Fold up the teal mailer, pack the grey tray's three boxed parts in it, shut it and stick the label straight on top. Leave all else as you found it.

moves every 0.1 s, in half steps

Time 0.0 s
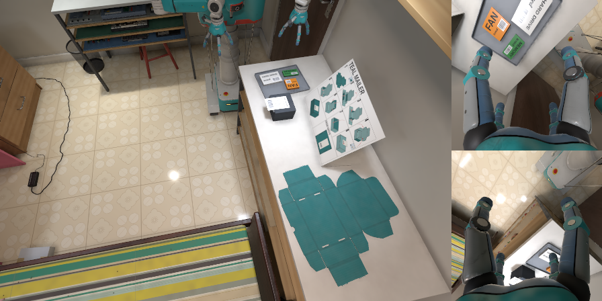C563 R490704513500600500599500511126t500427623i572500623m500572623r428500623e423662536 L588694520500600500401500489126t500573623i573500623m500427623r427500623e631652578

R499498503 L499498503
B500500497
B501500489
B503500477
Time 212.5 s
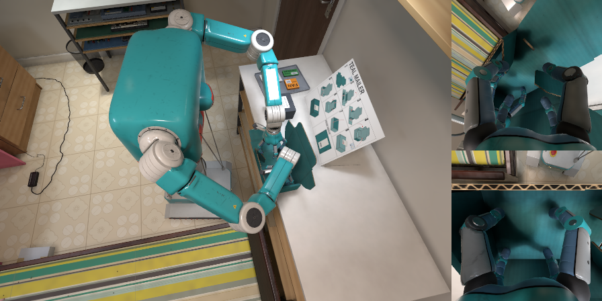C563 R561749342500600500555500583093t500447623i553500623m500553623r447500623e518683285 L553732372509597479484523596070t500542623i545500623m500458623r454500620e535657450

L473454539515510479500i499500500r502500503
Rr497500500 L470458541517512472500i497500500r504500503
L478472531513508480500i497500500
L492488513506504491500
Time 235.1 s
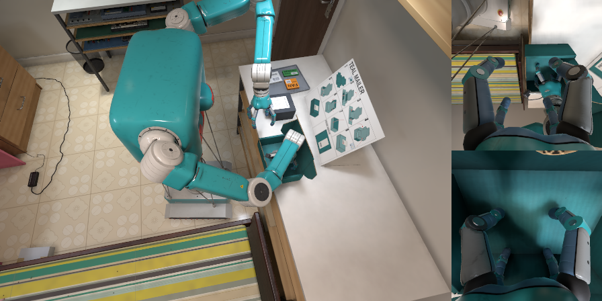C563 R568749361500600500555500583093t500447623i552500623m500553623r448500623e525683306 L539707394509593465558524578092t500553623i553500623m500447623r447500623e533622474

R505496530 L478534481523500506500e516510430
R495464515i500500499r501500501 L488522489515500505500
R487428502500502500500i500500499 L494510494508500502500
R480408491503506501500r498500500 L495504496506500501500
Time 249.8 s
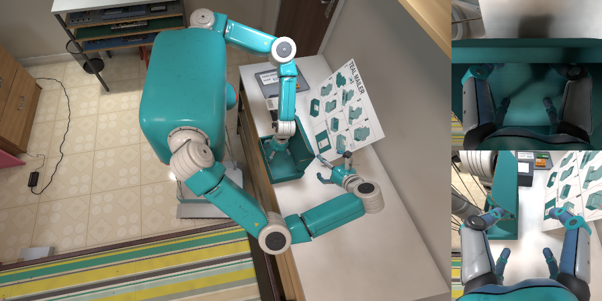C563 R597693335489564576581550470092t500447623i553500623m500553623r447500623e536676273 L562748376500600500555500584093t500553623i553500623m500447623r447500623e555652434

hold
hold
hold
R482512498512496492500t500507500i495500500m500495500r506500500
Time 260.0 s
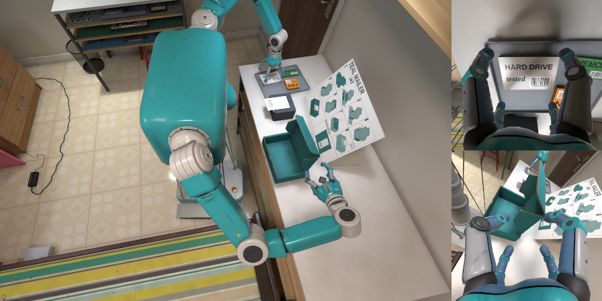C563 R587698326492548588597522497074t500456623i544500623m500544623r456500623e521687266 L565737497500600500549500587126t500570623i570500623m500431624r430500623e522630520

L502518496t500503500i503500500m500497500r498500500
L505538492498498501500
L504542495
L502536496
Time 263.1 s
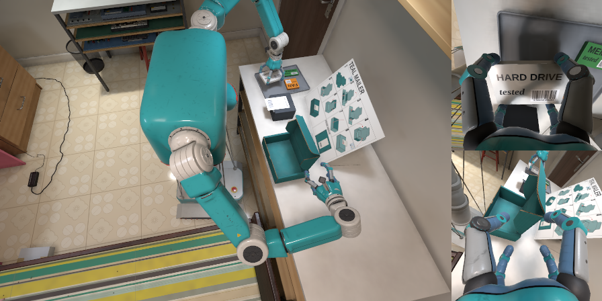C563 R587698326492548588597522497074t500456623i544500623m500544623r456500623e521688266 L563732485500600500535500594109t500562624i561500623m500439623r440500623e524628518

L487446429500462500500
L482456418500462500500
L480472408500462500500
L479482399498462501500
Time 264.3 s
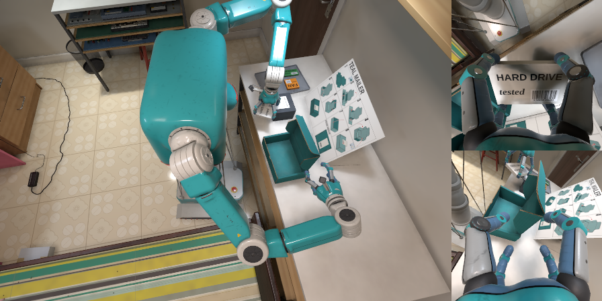C563 R587698326492548588597522497074t500456623i544500623m500544623r456500623e521687266 L550723420500600500454500589109t500562624i561500623m500439623r440500623e552631484

L479498392498464501500
L482500392500464500500
L495500393500464500500
L507502393500466500500
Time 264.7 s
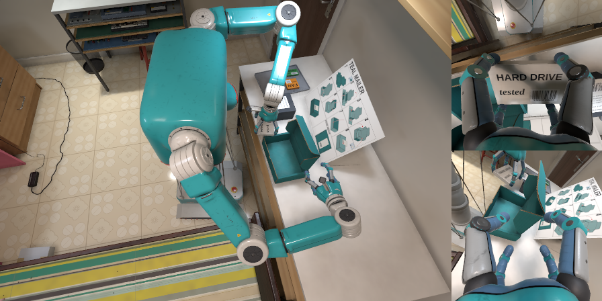C563 R587698326492548588597522497074t500456623i544500623m500544623r456500623e521687266 L548724397499600500432500574109t500562624i561500623m500439623r440500623e558638463

L520502396499468498500m501524500e504522407
L533502400499470498500m501524500e498518408
L548504409500476500500m501524501
L560508420500482500500m501524501
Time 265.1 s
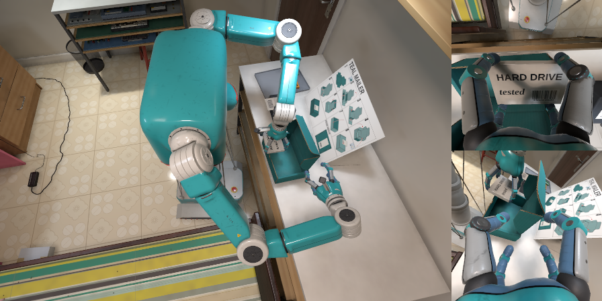C563 R587698326492548588597522497074t500456623i544500623m500544623r456500623e521687266 L557726376499600500419499558109t500562624i561500623m500439623r440500623e558643444

L564514441497488499500m502524501
L562518460497494499500m502524501
L540514481499498498500m502524501
L514504493m502524501
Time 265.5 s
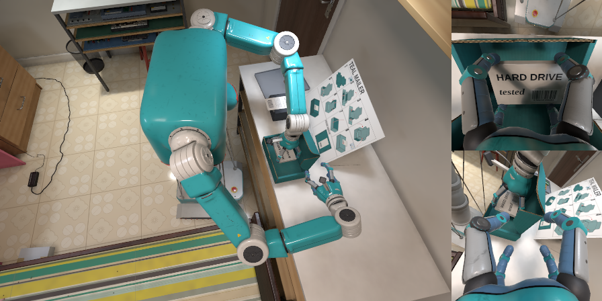C563 R587698326492548588597522497074t500456623i544500623m500544623r456500623e521687266 L567729368499600499416500555109t500562624i561500623m500439623r440500623e556649435

Lm502524501
Lm502524501
Lm502524501
L498496501m502524501
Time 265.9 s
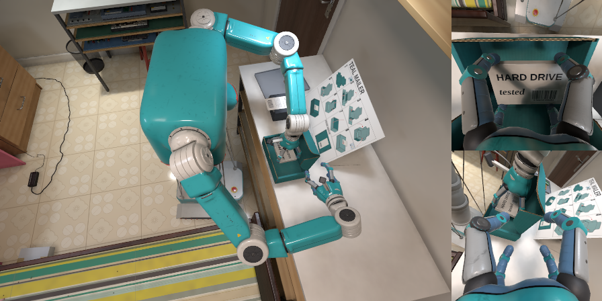C563 R587698326492548588597522497074t500456623i544500623m500544623r456500623e521687266 L568729368500600499416500555109t500562624i561500623m500439623r440500623e556649435

Lm502524501
L498496501m502524501
L498496501i475501501m502524501r524501501
Li475501501m502524501r524501501
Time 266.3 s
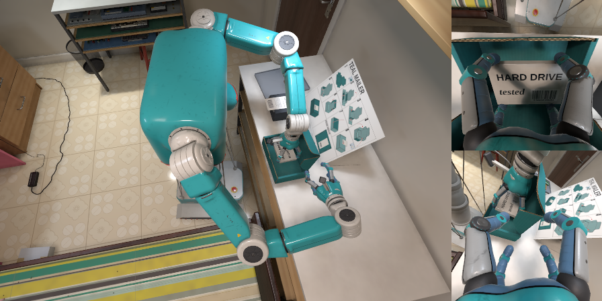C563 R587698326492548588597522497074t500456623i544500623m500544623r456500623e521687266 L567729368500600499416500555109t500562624i561500623m500439623r440500623e556649435

L498496501t500486501i474501500m502524500r524501500
Li474501500m502524500r524501500
L500512500i475501500m502524500r524501500
L504546502500498500500i475501501m502524501
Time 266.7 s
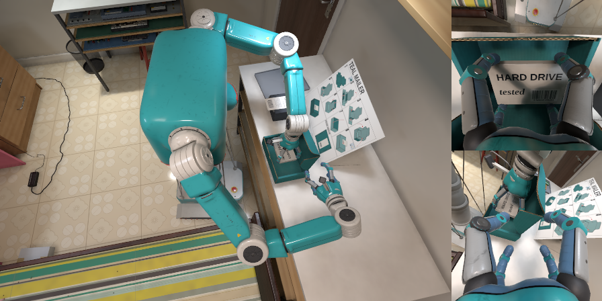C563 R587698326492548588597522497074t500456623i544500623m500544623r456500623e521687266 L568732368500600499416500555109t500562623i561500623m500440623r441500623e556649435

L504568502i475501501m502524501
L505568504i475501501m502524501r524501501
L503554501i475501500m503524500r524501500e487534484
L501542502502500499500i475501500m503524500r524501500
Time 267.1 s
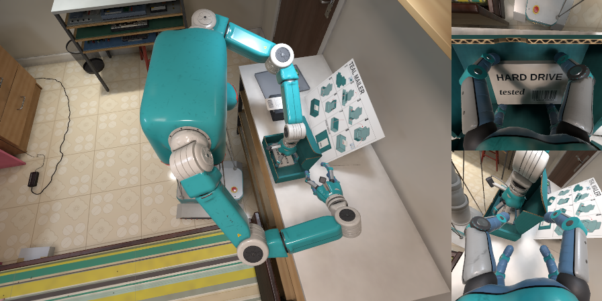C563 R587698326492548588597522497074t500456623i544500623m500544623r456500623e521687266 L569745369500600499416500554109t500562623i561500623m500439623r441500623e553659432

L500526500i475501500m503524500r524501500
Li475501501m503524501r524501501
Li475501501m503524501r524501501
Li475501501m503524501r524501501
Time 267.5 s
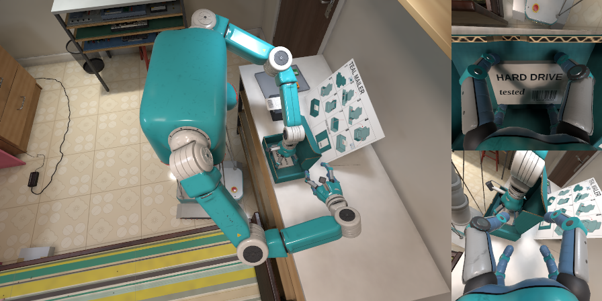C563 R587698326492548588597522497074t500456623i544500623m500544623r456500623e521687266 L569748369500600500416500554109t500562623i561500623m500439623r441500623e552661431

Li474501500m503524500r524501500
L498500501t500492501i486501501m502514501r513501501
L498498501t500499500i499500500m500501500r501500500
Lt500501500i501500500m500499500r499500500
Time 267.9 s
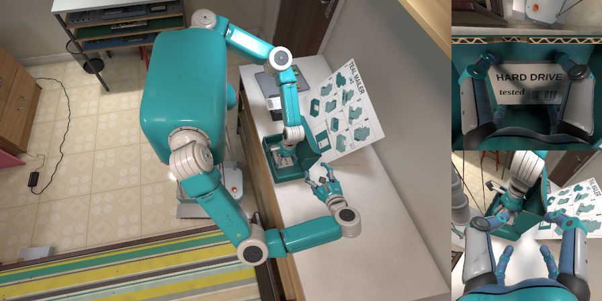C563 R587698326492548588597522497074t500456623i544500623m500544623r456500623e521687266 L569748369500600500416500554111t500563623i562500623m500439623r440500623e552661431

Lt500502500i502500500m500498500r498500500
Lt500503500i503500500m500497500r497500500
Lt500506500i507500500m500493500r492500500
L499488498t500509500i511500500m500490500r488500500
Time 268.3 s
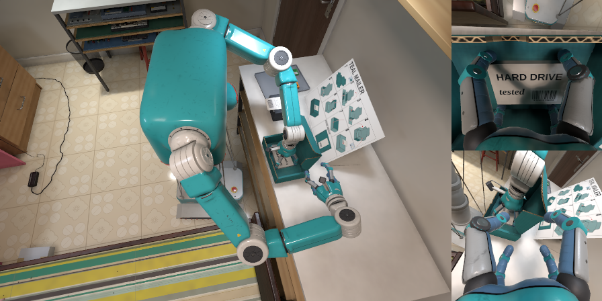C563 R587698326492548588597522497074t500456623i544500623m500544623r456500623e521687266 L569748369500600500416500554124t500569623i568500623m500432623r433500623e552661431

L499466498t500506500i507500500m500493500r492500500
L498444501t500502500
L497426502
L488418503t500499500e516442518
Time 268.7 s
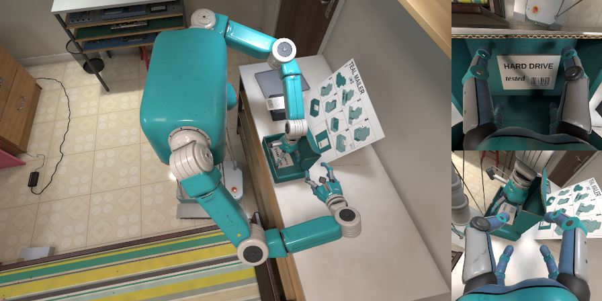C563 R587698326492548588597522497074t500456623i544500623m500544623r456500623e521687266 L569736369500600500416500554126t500573623i573500623m500427623r427500623e555655434

L468426509r501500500
L446444523500504500500
L430464546500508500500
L428478566500512500500
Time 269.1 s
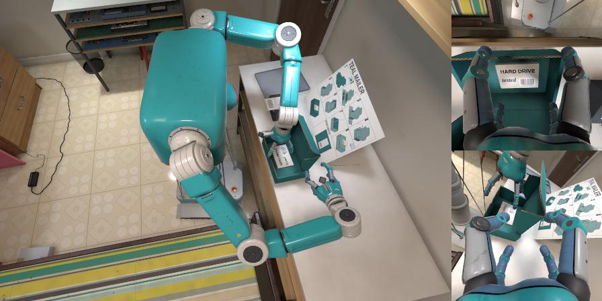C563 R587698326492548588597522497074t500456623i544500623m500544623r456500623e521687266 L557726376501600500418501558126t500573623i573500623m500427623r428500623e558644441

L438486584501516502500e509472568
L452490596501520502500e505472578
L468494602500522500500e500478588
L487494604498524501500e494480593
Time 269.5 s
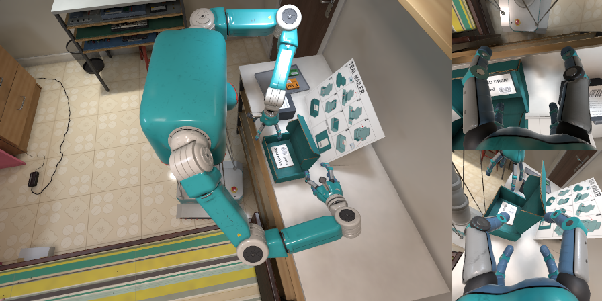C563 R587698326492548588597522497074t500456623i544500623m500544623r456500623e521687266 L548724397501600499428501569126t500573623i573500623m500427623r428500623e559638458

L506494604501524502500
L525496601501524502500
L542496597500524500500
L552496595500522500500
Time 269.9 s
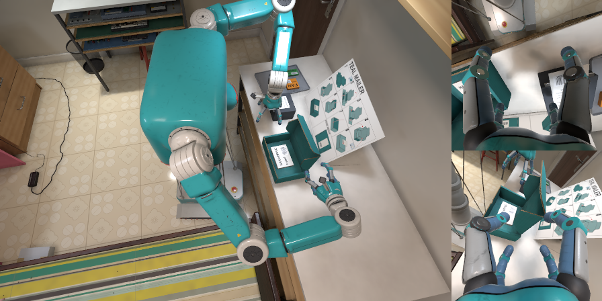C563 R587698326492548588597522497074t500456623i544500623m500544623r456500623e521687266 L555723419500600499441501581126t500573623i573500623m500427623r428500623e554634479

L557496594502522499500
L557496594502522499500e465480568
L557496594500524500500e464482562
L558496593500524500500e466488553
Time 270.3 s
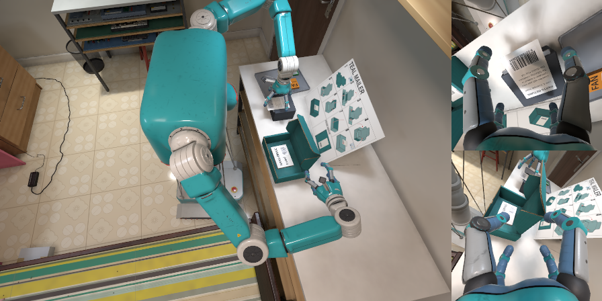C563 R587698326492548588597522497074t500456623i544500623m500544623r456500623e521687266 L567723439500600499456501590126t500573623i573500623m500427623r428500623e547630495

L557500594502526499500e468496547
L557502594502530499500e471502540
L557504594500534500500e472506537
L557506594500534500500e478510529
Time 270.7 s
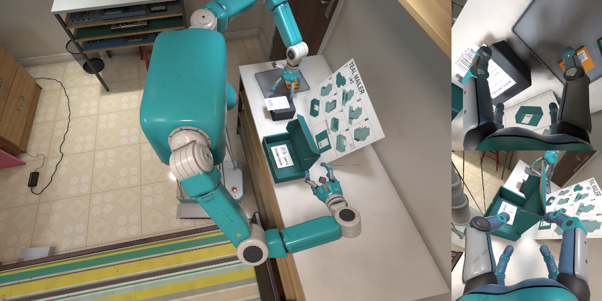C563 R587698326492548588597522497074t500456623i544500623m500544623r456500623e521687266 L578724457499600499474501596126t500573623i573500623m500427623r428500623e540630504

L555508591502534499500e484512520
L549518585502534499500e492520513
L546532578500532500500
L541542571499532498500
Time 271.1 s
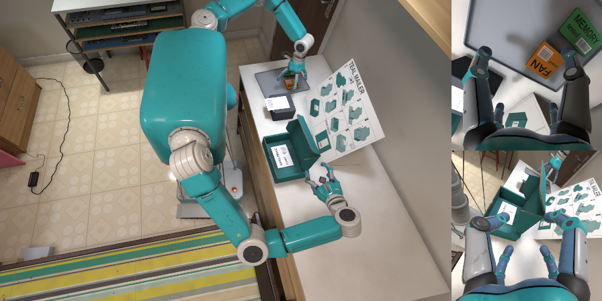C563 R587698326492548588598522497074t500456623i544500623m500544623r456500623e521687266 L590730477499600499500501600126t500573623i573500623m500427623r428500623e538635507

L537552564501532497500
L530542550502526499500
L514520525500514500500
hold
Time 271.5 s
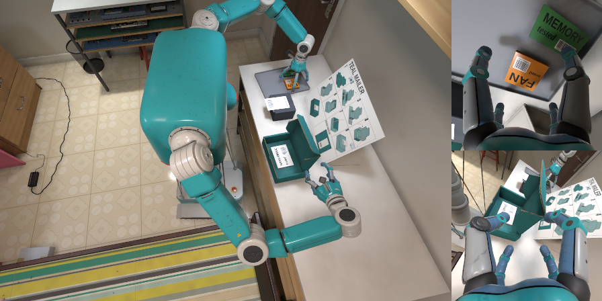C563 R587698326492548588597522497074t500456623i544500623m500544623r456500623e521687266 L596737486499600499516501599126t500573623i573500623m500427623r428500623e539643506

L497496499
hold
L499498498t500492500i491500500m500508500r508500500
L499502498t500488500i487500500m500513500r513500500
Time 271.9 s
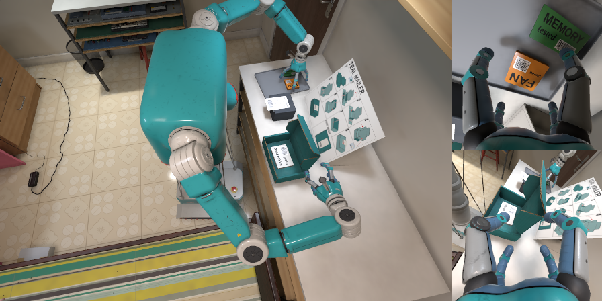C563 R587698326492548588597522497074t500456623i544500623m500544623r456500623e521687266 L595737486500600499516501599122t500568624i568500623m500432623r433500623e539643506

L499504498t500489500i488500500m500512500r512500500
L497504499t500492500i488500500m500511500r511500500
L497502499502500499500t500494500i488500500m500512500r512500500
L497504499t500495500i495500500m500510500r505500500
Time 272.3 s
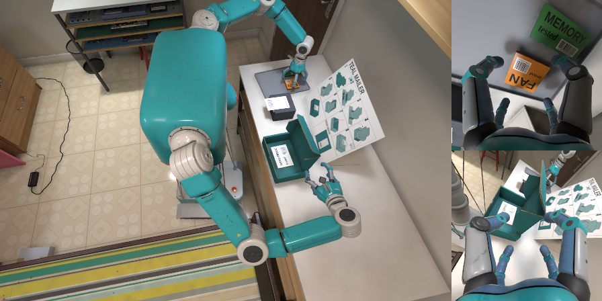C563 R587698326492548588597522497074t500456623i544500623m500544623r456500623e521687266 L595739486500600500516500599096t500556624i553500623m500447623r448500623e539644506

L499504498t500495500i495500500m500505500r504500500
L498504501t500493500i497500500m500503500r503500500
L498502501t500496500i487500499m500512499r513500499
L497504499t500501500i498500500m500501500r502500500
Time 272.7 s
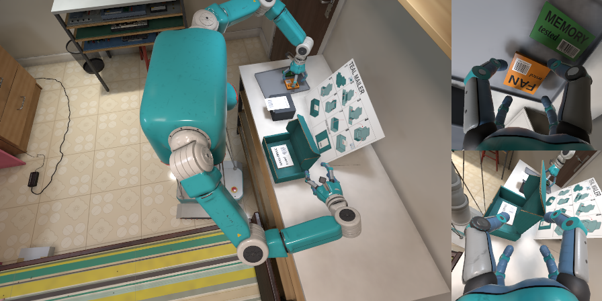C563 R587698326492548588597522497074t500456623i544500623m500544623r456500623e521687266 L595740486500600500516500599081t500550624i545500623m500455623r455500623e539645505

L497504499t500497500i493500500m500506500r507500500
L497504499t500498499i504500500m500495500r496500500
L499504498i504500500r496500500
L499504498
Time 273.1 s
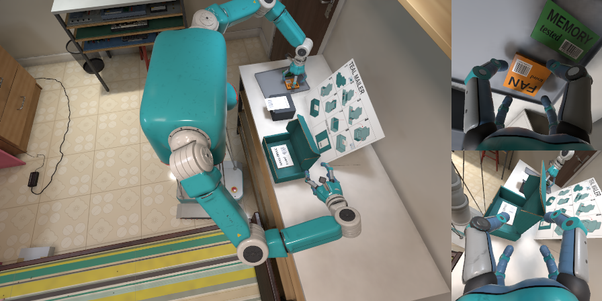C563 R587698326492548588597522497074t500456623i544500623m500544623r456500623e521687266 L595742485500600500516500599083t500549623i547500623m500452623r453500623e540646505

L499502498
L497502499
L498508501
L498514501502502499500
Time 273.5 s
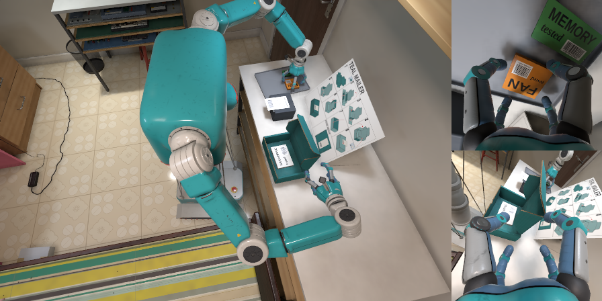C563 R587698326492548588597522497074t500456623i544500623m500544623r456500623e521687266 L595743485500600500516500599084t500549623i549500623m500451623r451500623e540647505

L497520499
L497526499
L500524500
L500512500
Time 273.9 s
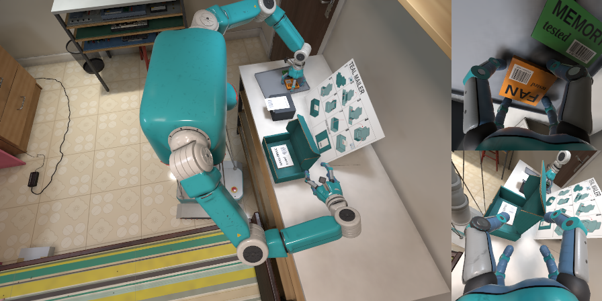C563 R586698326492548588598522497074t500456623i544500623m500544623r456500623e521687266 L595748485501600501516499599084t500549623i549500623m500451623r452500623e541650503

hold
L497506502500500500500
Lm500500501
hold
Lt500494500i494500500m500505500r505500500
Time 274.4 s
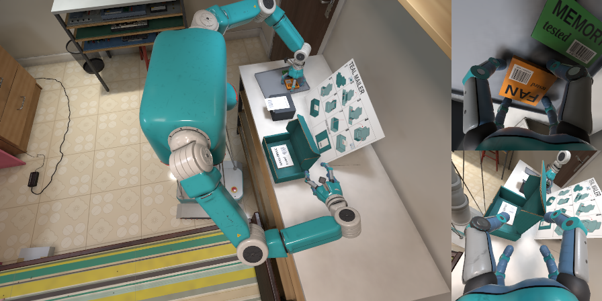C563 R586698326492548588598522497074t500456623i544500623m500544623r456500623e521687266 L595748485501600500516500599084t500549623i549500623m500451623r452500623e540650504

L496502501
L497500502e503496498
L498498501t500495500i495500500m500505500r505500500e505496497
Li495500500m500505500r505500500e503500498
